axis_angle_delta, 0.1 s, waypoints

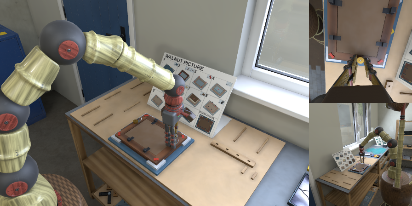R 575 -181 855, 0 -1 -100, 99 15 0, 22. Camera -37 -628 1597, 61 54 -58, 66 -75 -2

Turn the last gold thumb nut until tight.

position: 0.0 0.0 0.0; rotation: -0.02 -0.04 -1.00 12.4; gripper: 1.3
